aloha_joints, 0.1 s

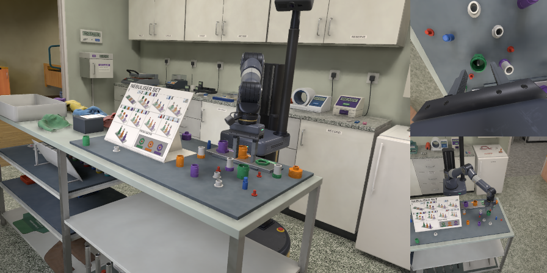R joints -34 62 37 0 80 26, 589 354 89, 0 0 -100, 13 -99 0, 56. Torso joints 499. Base. Camera 1471 933 421, -73 -63 -25, -66 74 6
[-0.588, 1.088, 0.653, 0.004, 1.400, 0.453, 0.50, 0.499, 0.000, 0.000, 0.000]

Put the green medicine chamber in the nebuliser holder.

[-0.588, 1.091, 0.665, 0.004, 1.384, 0.452, 0.50, 0.499, 0.000, 0.000, 0.000]
